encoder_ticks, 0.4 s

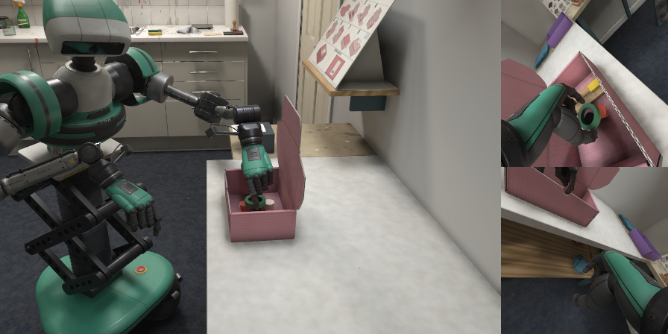R joints 30 64 -21 136 38 -75 46, 490 -222 810, 9 0 -100, 99 8 9, 32, tips 15 15 125, 15 79 125, 7 44 74, -10 40 66, -21 39 59. L joints 83 16 -56 71 61 -70 -14, 676 3 842, 10 8 -99, -58 81 1, 41, tips 15 -9 124, 15 -85 126, 6 -44 65, -10 -41 57, -22 -41 52. Torso joints 142. Base. Camera 1152 -879 1415, -44 79 -43, 87 49 1
2392,2771,1809,3593,2484,1189,2574,32,15,15,125,15,79,125,7,44,74,-10,40,66,-21,39,59,2998,2236,1412,2852,2739,1255,1893,41,15,-9,124,15,-85,126,6,-44,65,-10,-41,57,-22,-41,52,142,0,0,2048

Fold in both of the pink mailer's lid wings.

2392,2771,1809,3593,2484,1189,2575,32,15,14,124,15,79,125,7,44,74,-10,40,66,-22,39,59,3003,2235,1414,2853,2740,1249,1894,44,15,-6,124,15,-87,125,6,-43,74,-10,-40,63,-21,-40,59,142,0,0,2048
